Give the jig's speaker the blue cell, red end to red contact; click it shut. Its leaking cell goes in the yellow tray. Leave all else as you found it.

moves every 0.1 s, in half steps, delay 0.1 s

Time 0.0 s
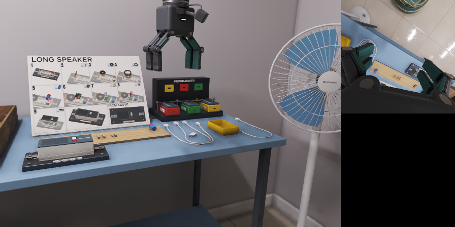C514 R505511415500600500421500439112e616407404

hold
R489504498500494500500
R475512499500486500494
R447524499500474500500
R419536497500460500495
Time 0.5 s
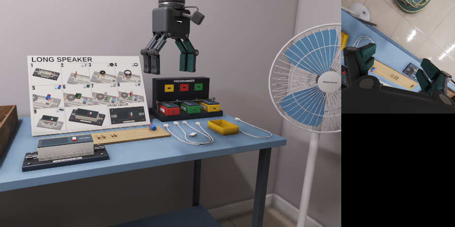C514 R502513415500600500425500433106e613408405

R401546495500450500500e408556539
R394550496500444500496e402566540
R393550498500444500500e402570533
R391548497501444503495e403572527
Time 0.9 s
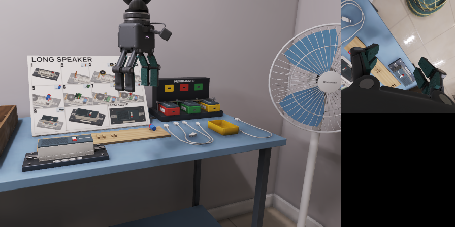C514 R480523415501600499456500410096e594420413

R391550497501444503500e405574521
R391550497501444503496e406578515
R392550495501444503500e407582508
R394548496501444503496e407586501
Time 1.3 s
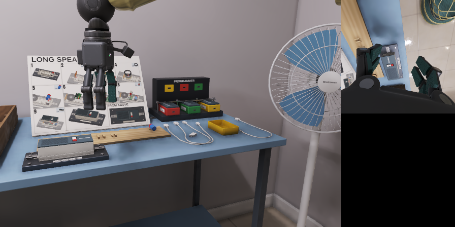C514 R453535414501600500503500400086e567441418

R400550497502448501500
R411554497501454503500
R437550498501468503500
R468540500501484503500
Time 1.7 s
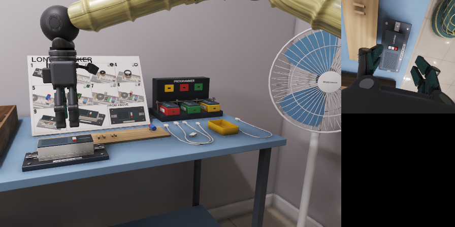C514 R434546413501600499535499406082e550458416

R488524500501494503500
hold
hold
R500500500
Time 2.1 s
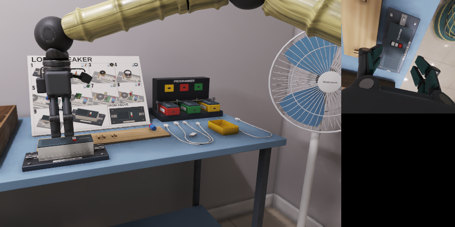C514 R433550413500600500538500407082e549460415

hold
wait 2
R501510510
R503522518500500500496
R503536518e498524515
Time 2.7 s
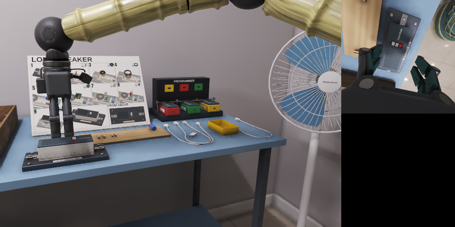C514 R433551415500600500538500407082e549461416

R501542510500500500492e496524511
R500540504e494520506
R499530502e494514503
R501518498e496510502
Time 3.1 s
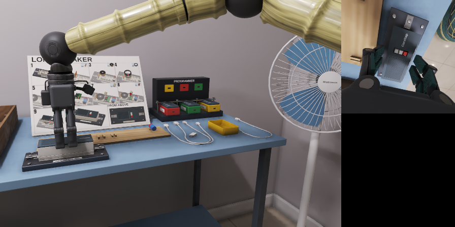C514 R433559417500600500538500407074e548465418

hold
R500500500
R500498500500500500460
R500500500500500500460
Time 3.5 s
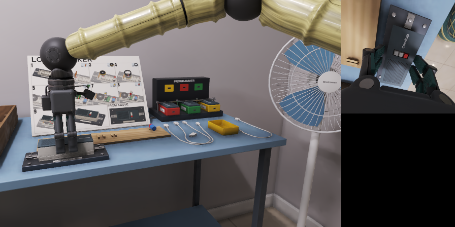C514 R433561417500600500538500407074e548467418

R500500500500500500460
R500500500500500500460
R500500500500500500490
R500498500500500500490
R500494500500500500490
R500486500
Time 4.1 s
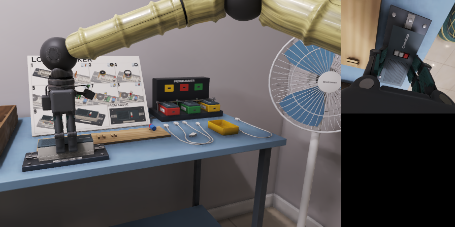C514 R433561417500600500538500407057e548466418

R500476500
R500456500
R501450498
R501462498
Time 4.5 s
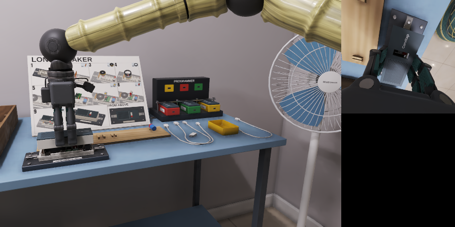C514 R433555417500600500538500407057e548464418

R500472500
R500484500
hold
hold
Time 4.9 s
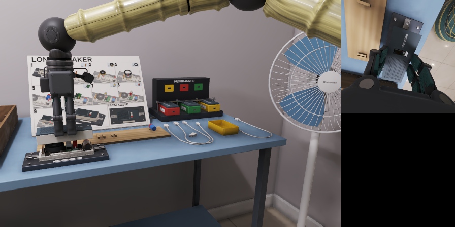C514 R433550417500600500538500407057e549461417

hold
R508488502500494500500
R518478506500484500500e519492516
R538482515500462500500e538492534
R554496522500442500500e553494547
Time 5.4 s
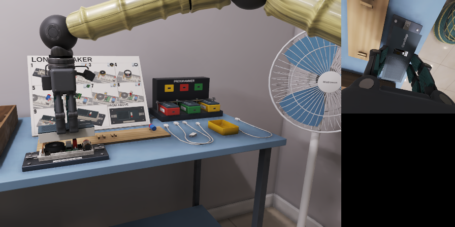C514 R436547418500600500547500412057e554459420

R564504526500434500500e562498552
R567504525500434500500e565500552
R567502525501434498500e561504550
R567502525499432497500
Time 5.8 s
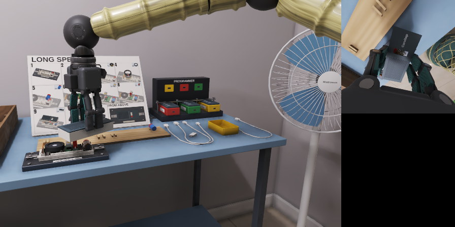C514 R450548423499600500583501445057e568459432

R565504524498432499500
R564504526500432500500
R564504526500432500500e564516542
R565506524501432498500e565522543
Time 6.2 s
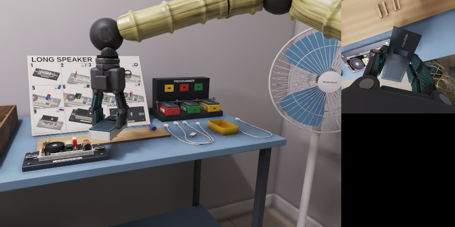C514 R464549429499600500600501494057e582461441

R560522524499438497500
R551540520498448499500
R531558511500468500500
R511564504e501532514
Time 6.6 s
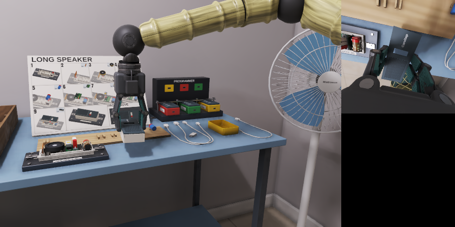C514 R477555434500600500593500536057e592467448

R500550500501498498500e490526508
R498528499
R501510498
R501504498500500500513
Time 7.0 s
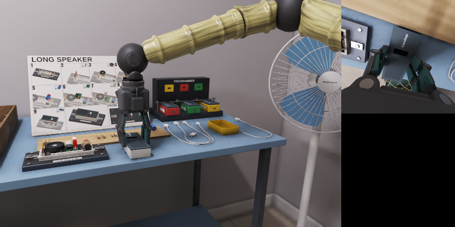C514 R477565434501600500592499539057e590471450

hold
hold
hold
hold
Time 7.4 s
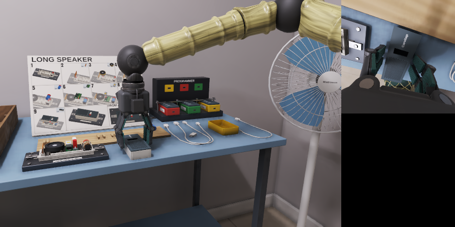C514 R477565434501600500592499539070e590471450

hold
R500486500
R500468500
R500448500
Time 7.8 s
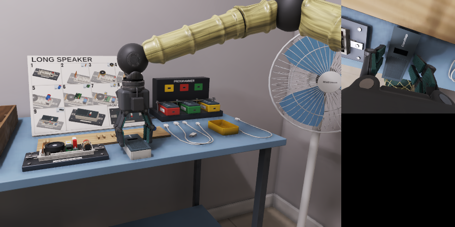C514 R477562434500600500592500539070e591469449

R497438498502500501491e510474492
R479446492509500505500e495472485
R457462486518500508475e470466471
R428476477531500511500e442458452
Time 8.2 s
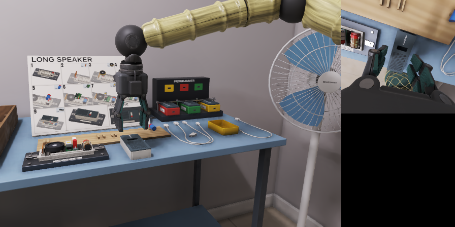C514 R474551433498600505592500539057e591464447

R409482470538500515481e421456438
R402486466541500517500e412456425
R405488468543500518488e412460421
R423498474535500516500e427476434
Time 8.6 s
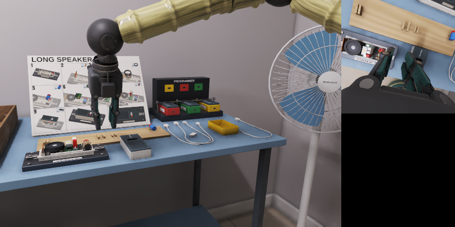C514 R452547426486592536592499538021e571453430

R446510482523500511500
R472518493512500507500
R489520498505500503500
R498514499
